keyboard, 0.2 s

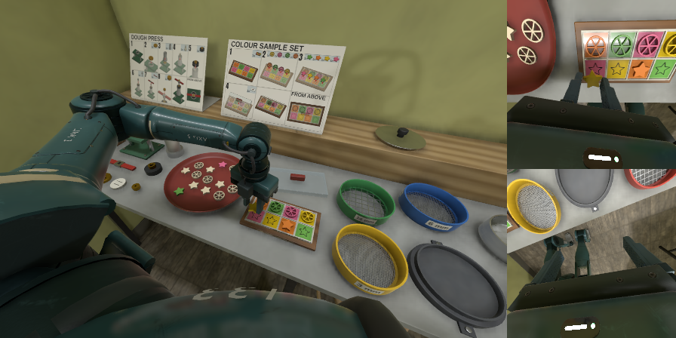R 377 260 31, 0 100 0, 87 0 -49, 110. L -1 415 312, -2 100 1, 81 2 -59, 34. Base. Head 30 42. Camera 480, 0 67 74, 100 0 0

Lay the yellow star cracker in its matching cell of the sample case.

L> d31 f9 s11 e3 x3
